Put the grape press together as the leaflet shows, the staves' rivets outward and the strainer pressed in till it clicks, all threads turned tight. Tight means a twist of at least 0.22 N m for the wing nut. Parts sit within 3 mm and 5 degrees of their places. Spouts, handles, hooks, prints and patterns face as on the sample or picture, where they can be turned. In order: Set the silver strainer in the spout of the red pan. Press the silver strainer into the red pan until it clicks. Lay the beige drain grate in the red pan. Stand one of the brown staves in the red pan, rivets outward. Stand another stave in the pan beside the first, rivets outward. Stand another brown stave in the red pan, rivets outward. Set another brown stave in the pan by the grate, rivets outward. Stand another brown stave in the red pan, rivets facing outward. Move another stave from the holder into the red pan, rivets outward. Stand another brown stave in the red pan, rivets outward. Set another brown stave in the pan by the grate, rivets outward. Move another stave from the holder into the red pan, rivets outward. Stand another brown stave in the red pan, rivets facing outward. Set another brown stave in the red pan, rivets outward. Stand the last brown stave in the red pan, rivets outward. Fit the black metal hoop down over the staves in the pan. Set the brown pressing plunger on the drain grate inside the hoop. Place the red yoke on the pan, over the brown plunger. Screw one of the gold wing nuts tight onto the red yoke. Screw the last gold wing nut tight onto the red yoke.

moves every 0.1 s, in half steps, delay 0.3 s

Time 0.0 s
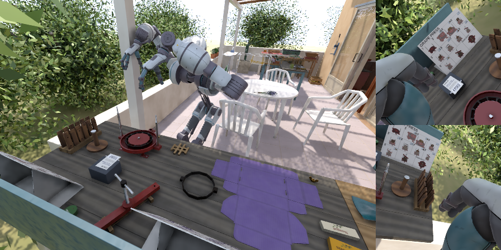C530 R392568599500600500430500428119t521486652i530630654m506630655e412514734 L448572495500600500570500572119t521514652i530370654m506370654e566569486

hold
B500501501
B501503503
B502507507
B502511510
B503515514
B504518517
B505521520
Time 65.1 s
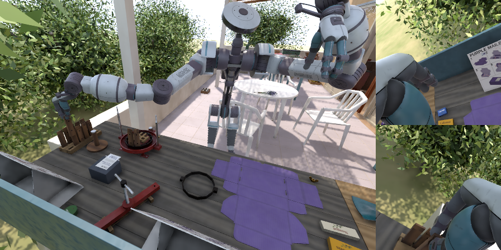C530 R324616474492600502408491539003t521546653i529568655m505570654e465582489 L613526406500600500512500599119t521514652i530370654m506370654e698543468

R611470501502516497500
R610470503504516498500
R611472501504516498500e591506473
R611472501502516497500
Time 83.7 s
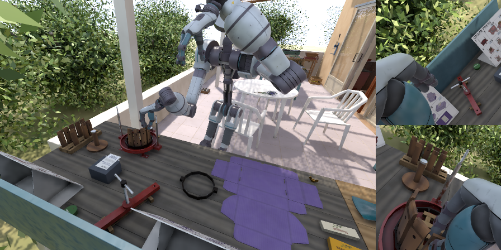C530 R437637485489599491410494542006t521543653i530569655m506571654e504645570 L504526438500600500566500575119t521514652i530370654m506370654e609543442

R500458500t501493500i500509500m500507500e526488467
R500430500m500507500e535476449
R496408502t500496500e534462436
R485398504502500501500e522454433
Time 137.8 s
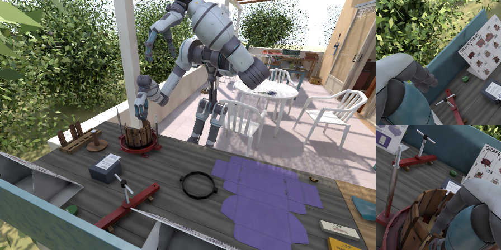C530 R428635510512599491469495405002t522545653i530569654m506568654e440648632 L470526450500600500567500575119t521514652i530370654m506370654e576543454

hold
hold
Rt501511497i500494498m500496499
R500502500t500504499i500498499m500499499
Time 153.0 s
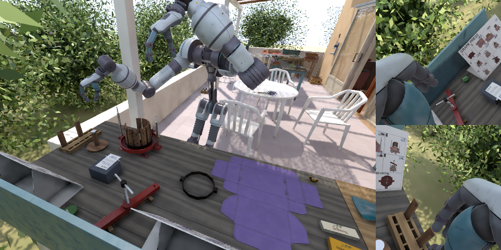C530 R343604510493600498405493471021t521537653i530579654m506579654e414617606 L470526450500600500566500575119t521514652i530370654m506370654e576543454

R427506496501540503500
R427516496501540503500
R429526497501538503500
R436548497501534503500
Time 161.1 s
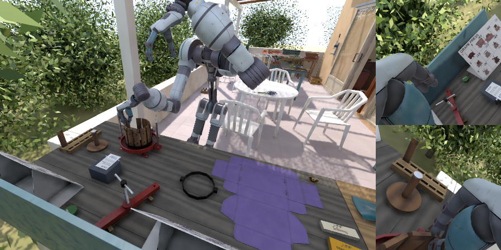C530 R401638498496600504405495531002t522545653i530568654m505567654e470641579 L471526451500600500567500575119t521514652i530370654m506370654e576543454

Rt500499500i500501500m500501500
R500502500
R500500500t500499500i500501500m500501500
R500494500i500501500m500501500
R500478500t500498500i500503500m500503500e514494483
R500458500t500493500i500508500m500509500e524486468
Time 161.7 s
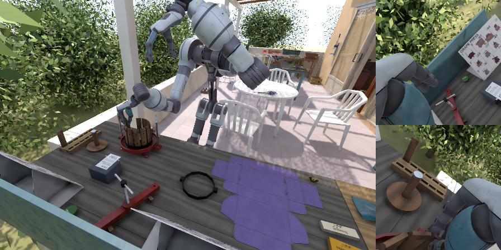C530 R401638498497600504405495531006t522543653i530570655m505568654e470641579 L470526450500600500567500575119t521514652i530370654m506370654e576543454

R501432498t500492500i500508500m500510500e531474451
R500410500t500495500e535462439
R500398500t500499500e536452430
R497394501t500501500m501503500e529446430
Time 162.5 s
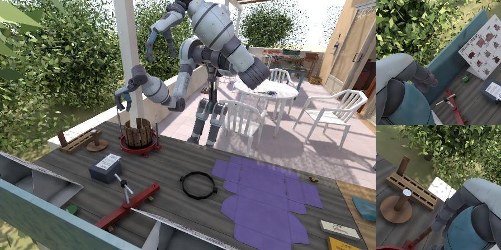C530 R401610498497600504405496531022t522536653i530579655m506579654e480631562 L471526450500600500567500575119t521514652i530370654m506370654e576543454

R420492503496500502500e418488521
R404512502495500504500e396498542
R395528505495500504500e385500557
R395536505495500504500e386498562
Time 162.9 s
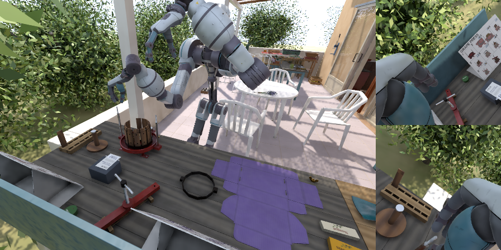C530 R391599498496600503405495531022t522537653i530579655m506580654e474622555 L471526450500600500567500575119t521514652i530370654m506370654e576543454

R393532504493500503500e388490566
R393536504493500503500e407486557
R393538504493500503500e437486539
R394536502492500504500e458484522
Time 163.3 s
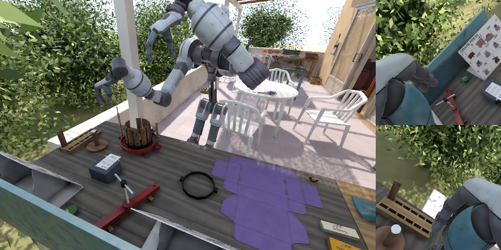C530 R369604499494600501405493531022t522537653i530579655m506580654e452621565 L470526450500600500567500575119t521514652i530370654m506370654e576543454

R394534502492500504500
R396536503492500504500m500499500
R393538504492500504500
R394538502494500505500
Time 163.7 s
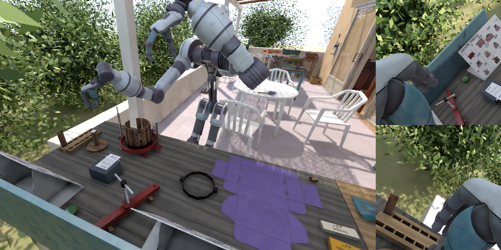C530 R347611500492600498406493532022t522537653i530579655m506580654e437617573 L470526451500600500567500575119t521514652i530370654m506370654e576543454

R393536504494500505500
R394538502494500505500
R394538502494500505500
R396536503494498505500
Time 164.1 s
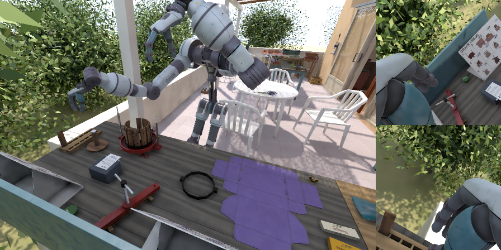C530 R324618500490599495406493533022t522537653i530579655m506579654e429610574 L470526451500600500567500575119t521514652i530370654m506370654e576543454

R404532502
R412528500495500504500
R431522498
R450516499
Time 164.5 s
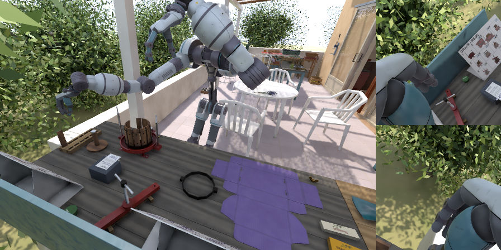C530 R305625501489599492406492533022t522537653i530579655m506579654e420597574 L470526450500600500567500575119t521514652i530370654m506370654e576543454

R473510501
hold
R498504499
hold
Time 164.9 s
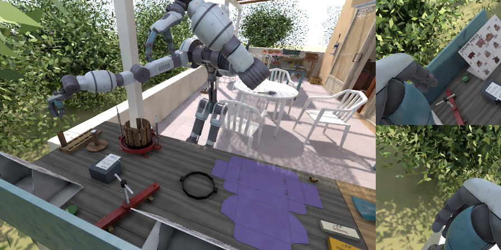C530 R289630501488599490406492533022t522537653i530579655m506579654e412575571 L470526450500600500566500575119t521514652i530370654m506370654e576543454

hold
hold
B501502500
B504508500
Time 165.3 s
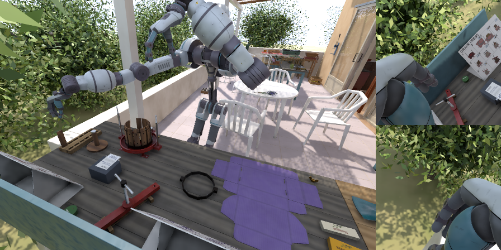C530 R289630501488599490406492533022t522537653i530579655m506579654e411572571 L470526450500600500567500575119t521514652i530370654m506370654e576543454

B507516499
B511523499
B514529499
B515532499
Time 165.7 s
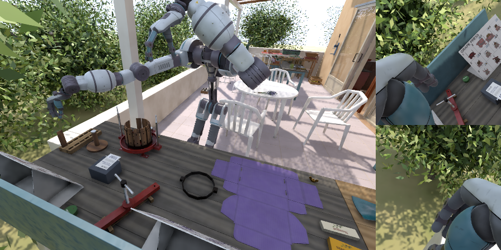C530 R289630500488599489406492533022t522537653i530579655m506579654e412572570 L471526450500600499567500575119t522514652i530370654m506370654e577543452

B515532499
B514529499
B511524499
B508517499
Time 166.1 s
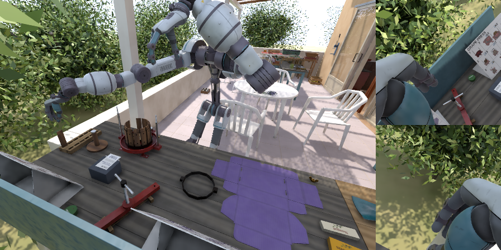C530 R294630489487599490406492533022t522537653i530579655m506579654e416572559 L475526438500600500567500574119t521514652i530370654m506370654e581543441

B504508500
hold
hold
hold
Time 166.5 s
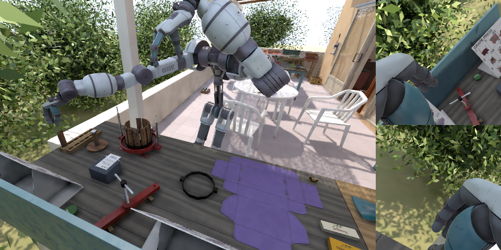C530 R298630479487599490406491533022t522537653i530579655m506579654e421572548 L480526427500600500567500574119t521514652i530370654m506370654e585543430

hold
hold
R508512496
R511526495
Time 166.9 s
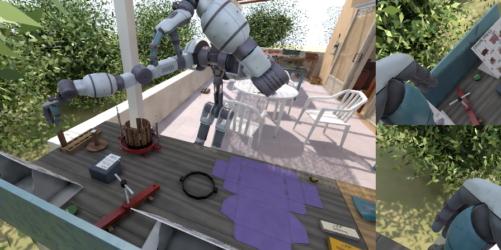C530 R298630479487599489406492533022t522537653i530579655m506579654e421572548 L479526428500600499567500574119t522514652i530370654m506370654e585543430

R508544498
R502548501
R502550504e497462491
R503532502
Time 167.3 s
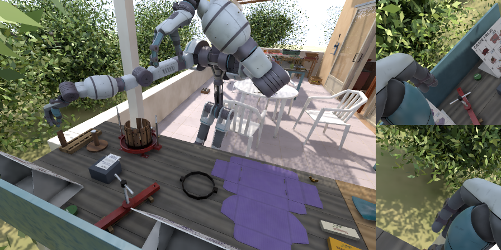C530 R299633478487599490406492533022t522537653i530579655m506579654e422575548 L480526427500600500567500574119t521514652i530370654m506370654e586543430

R502510501
hold
hold
L499498502
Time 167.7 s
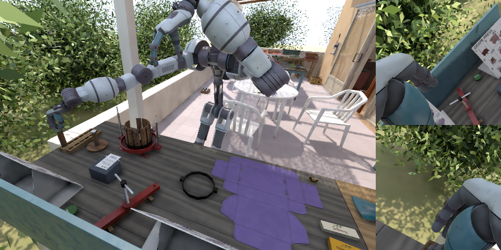C530 R300641478487599490406491533022t522537653i530579655m506579654e422570547 L480526427500600500567500574119t521514652i530370654m506370654e586543430

hold
hold
hold
hold
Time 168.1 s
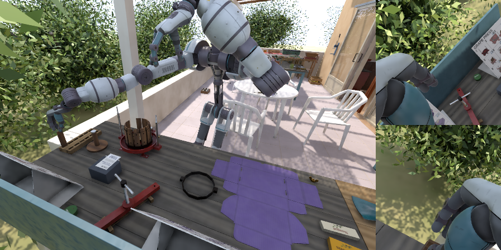C530 R300642479487599490406491533022t522537653i530579655m506579654e422572547 L480526427500600500567500574119t521514652i530370654m506370654e586543430

hold
R499498502e500504500
Re500506500
hold
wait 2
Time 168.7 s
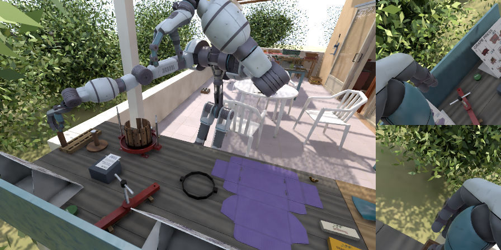C530 R300642479487599490406491533022t522537653i530579655m506579654e422572547 L480526427500600500567500574119t521514652i530370654m506370654e586543430

R500514500499500502500e501522506
R499526502496500502500t500501500i500498500m500499500e503534509
R498534503494500501500t500505500i500495500m500496500e503536509
R496522499493500503500i500495500e502524508
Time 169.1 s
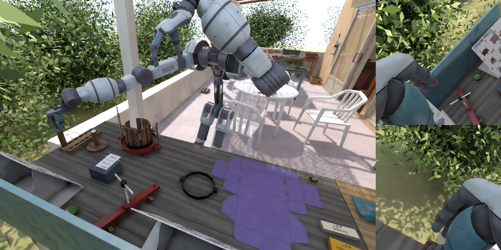C530 R300642479487599489406491533022t522537653i530579655m506579654e422573547 L480526427500600500567500574119t521514652i530370654m506370654e586543430

R498514499t500504500i500495500m500496500
Rt500504500i500495500m500496500
Rt500504500i500495500m500496500
R502502501t500504500i500494500m500496500
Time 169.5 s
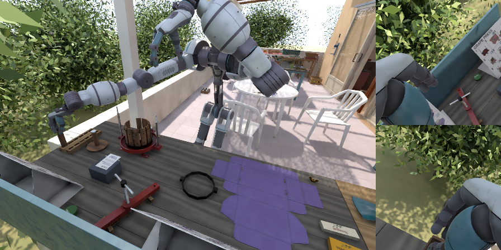C530 R299647479486598486406491534015t522540653i530575655m506576654e422579549 L479526427500600500567500574119t521514652i530370654m506370654e585543430

Rt500504500i500494500m500495500
Rt499499500i500499499
Rt500503499i500496499m499500500
Rt501511496i500493497m500499498
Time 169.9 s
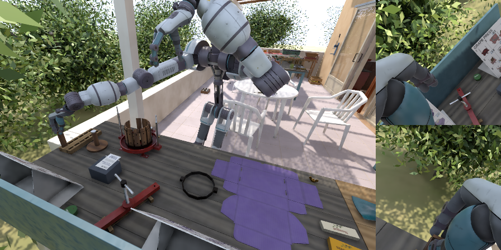C530 R299648479485598486406491534006t522544653i530569655m506571654e422578549 L480526427500600500567500574119t521514652i530370654m506370654e586543430

R500498500t501517494i499489496m500498498
R500482500t502518494i499489496m500496498
R500458500m500495498
R503430502t502516495i500489496
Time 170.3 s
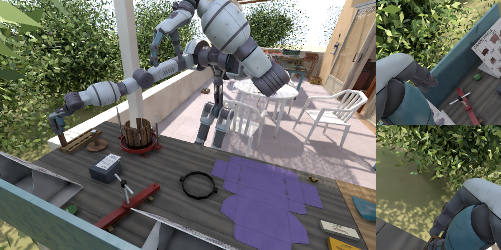C530 R299648479486598486406491534004t522544653i530568655m506570654e422579549 L480526427500600500567500574119t521514652i530370654m506370654e585543430

R511416505
R527420514500504500500
R546434525500506500500
R570454539501510498500
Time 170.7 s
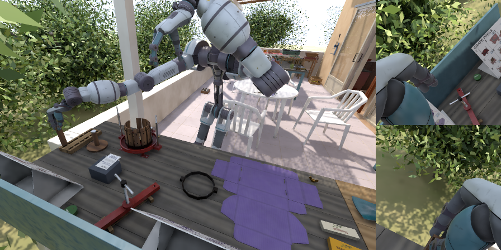C530 R300637479485598486406491534003t521545653i530568655m506570654e423585551 L479526427500600500567500574119t521514652i530370654m506370654e585543430

R587466550501514498500
R596474554501516498500e533592544
R598478555501516498500e529578547
R598478555501516498500e530566538
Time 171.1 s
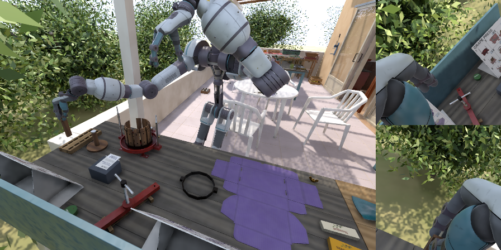C530 R309625484484598486408491537003t521545653i530568655m506570654e428600556 L480526427500600500567500574119t521514652i530370654m506370654e586543430

R599478554502516497500
R600480552502516497500
R598478551502516497500
R598476551502516497500
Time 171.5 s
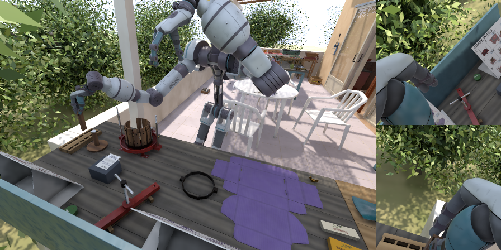C530 R329619496482598487413490548003t521545653i530568655m506570654e435619565 L480526427500600500567500574119t521514652i530370654m506370654e585543430

R601476548504516498500
R601478541504516498500e564534478
R601478533502516497500e604532434
R605478524502518497500e629524409
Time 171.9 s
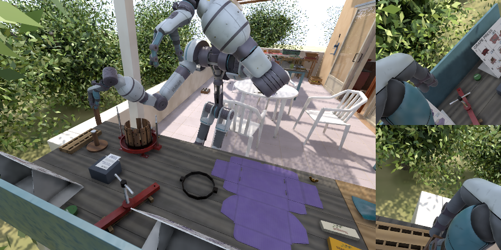C530 R352614508481598489419491558003t521545653i530568655m506570654e444630570 L480526427500600500567500574119t521514652i530370654m506370654e585543430

R611480516504518498500e630514410
R612478500504518498500e624500416
R611478484504518498500e618488421
R604488470506516499500e610482433
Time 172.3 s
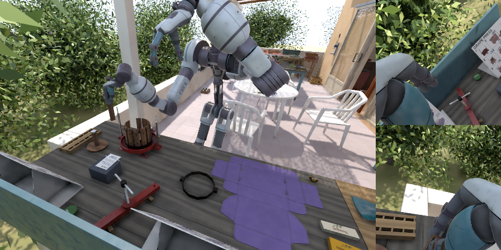C530 R374609515480598491426491567003t521545653i530568655m506570654e463637560 L480526427500600500567500574119t521514652i530370654m506370654e585543430

R593502460506514499500e601486448
R575528462503512499500e583498475
R558550469503508499500e563512500
R535572481501506498500e538528526
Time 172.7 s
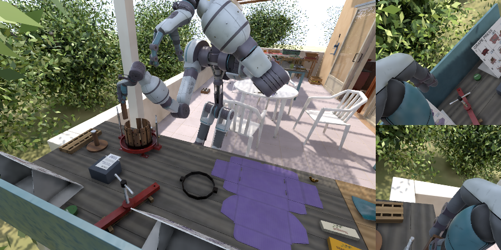C530 R396606512480598494434491575003t521545653i530568655m506570654e488636545 L480526427500600500567500574119t521514652i530370654m506370654e585543430

R517582490e518536541
R504574498e504534544
R500554500e499524533
R501526498500500500500e497512518
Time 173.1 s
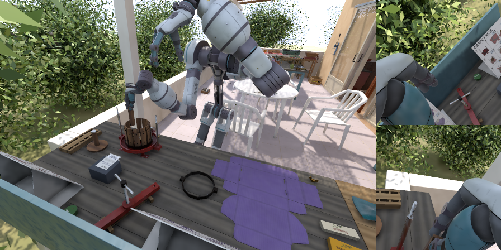C530 R407617506480598496438490578003t521545653i530568655m506570654e502638544 L480526427500600500567500574119t521514652i530370654m506370654e585543430

Rt503516495i499488495
hold
hold
R494508501502508497500e504492488
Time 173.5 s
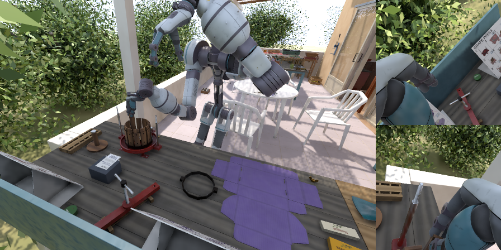C530 R407627506480598496439490578003t521545653i530568655m506570654e502644552 L479526427500600500567500574119t521514652i530370654m506370654e585543430

R491516503505514496500e508486478
R493520500504512498500e506492487
R497522501e501504506
R500522500e500510514
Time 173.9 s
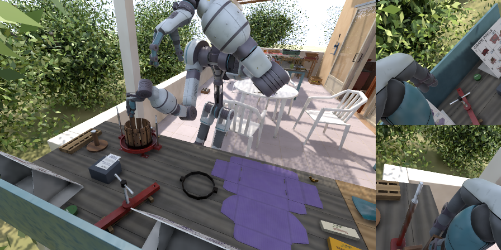C530 R406628507481598498441490580003t521545653i530567655m506570654e502643551 L480526427500600500567500574119t521514652i530370654m506370654e585543430

R499522502e499512516
R499524502e499512516
R500526500e497512518
R501524498e499510516
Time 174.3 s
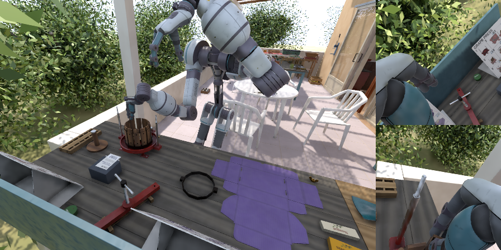C530 R406632507481598500444489582003t521545653i530567655m506570654e503643550 L480526427500600500567500574119t521514652i530370654m506370654e585543430

R500520500e498508513
R500512500
hold
hold
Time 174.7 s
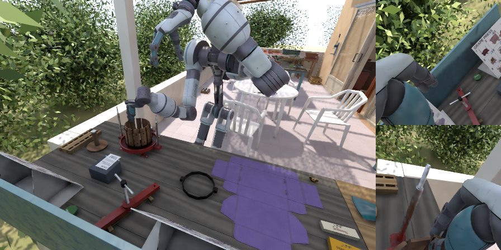C530 R406637507481598500444489582003t521545653i530567655m506570654e502645554 L480526427500600500567500574119t521514652i530370654m506370654e585543430

hold
Rt502512496i500492497m500497499
R497506501t501504499i500497499m500499500
Rt500499500i500501500m500501500
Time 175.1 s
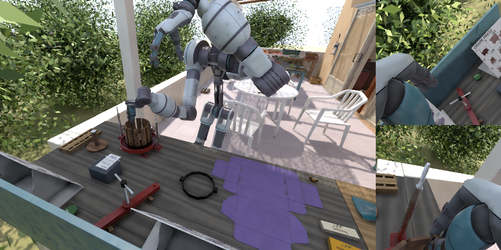C530 R406637507481598500444489582003t521545653i530567655m506570654e502646554 L480526427500600500567500574119t521514652i530370654m506370654e586543430

hold
R498504499t500499500i500501500m500501500
R500496500i500501500m500501500
R500482500t500498500i500503500m500504501e505492489
R500464500t500493500i500508500m500508501e506484477
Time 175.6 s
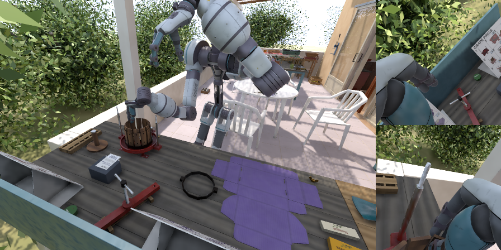C530 R406638507481598500444489582006t521543653i530569655m506571653e502646554 L480526427500600500567500574119t521514652i530370654m506370654e585543430

R501442498i500509500e506474463
R501432498t500496500e505470457
R500440500502500501500e503472463
R500456500e501478474
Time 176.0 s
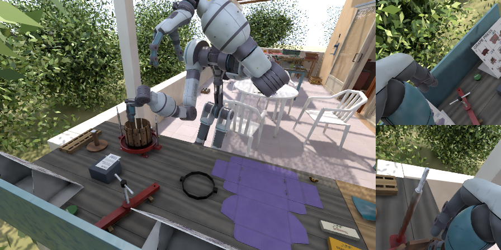C530 R406634507481598500444490582012t521541653i530572655m506574654e503644552 L480526427500600500567500574119t521514652i530370654m506370654e585543430

R499478502e502490487
hold
R500500500
hold
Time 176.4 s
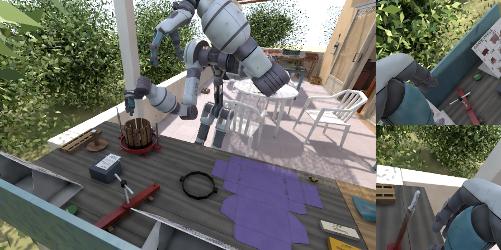C530 R406622507481598500444489582022t521537653i530579655m505579655e504639544 L480526427500600500567500574119t521514652i530370654m506370654e586543430

hold
Rt500495501i499508501m500496497
Rt500480503i498524503m501482483
Rt500464502i494537501m502478462
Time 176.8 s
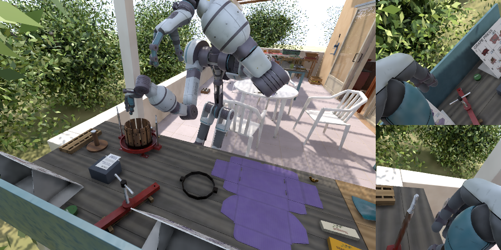C530 R406621507481598500444489582022t521537653i530579655m505579655e504638544 L480526427500600500567500574119t521514652i530370654m506370654e585543430

Rt501459498i493538497m503481449
Rt500467496i494528495m502493458
Rt500482496m501500478
Rt500492498m500500491
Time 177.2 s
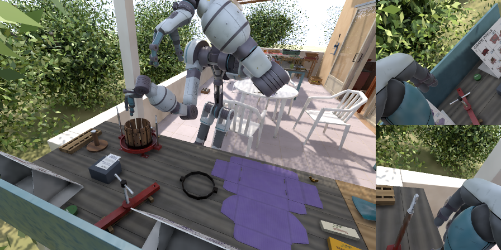C530 R406621507481598500444489582042t521519656i527602658m507562636e504638544 L480526427500600500567500574119t521514652i530370654m506370654e585543430

hold
hold
Li499500500m500504500
Li497500500m500529496
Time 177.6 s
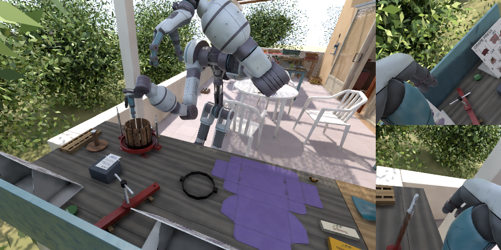C530 R406621507481598500444489582084t521487652i522629653m509555595e504638544 L480526427500600500567500574119t521514652i530370654m506370654e585543430

Li494500499m501562475
Li493500499m502564452
Lm502543448
Lm502517467
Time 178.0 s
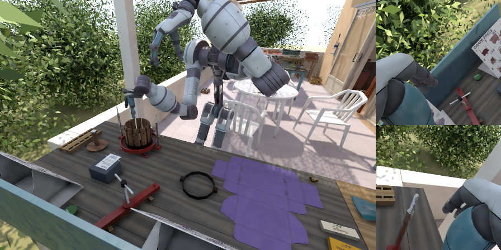C530 R406621507481598500444489582085t521486652i522630653m508554593e504638544 L480526427500600500567500574119t522514652i529370654m506378654e585543430

hold
Lm500502492
hold
Lm500500496
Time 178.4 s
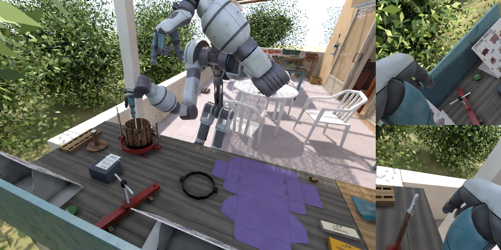C530 R406621507481598500444489582085t521486652i522630653m508554593e504638544 L480526427500600500567500574086t522514652i522371653m508444601e585543430

R500500500499500502500t500501500i500499500
R502500501493500510500t500504501i500496501e501518523
R505500503487500523500t500508502i500493502e499536548
R507502505484500530500t500510501i500491501e494548564
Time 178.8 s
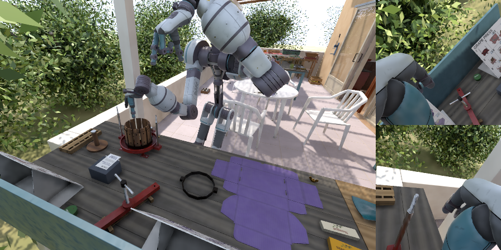C530 R406621507481598500444489582085t521486652i522630653m508554593e504638544 L480526427500600500567500574086t522514652i522371653m508445593e585543430

R505504503483500532500t500511501i500489501e488548570
R505504503484500530500t500511500i500489500e482544575
R503502502485500529500t500510500i500490500e479538573
R502502501489500519500t500510500i500489500
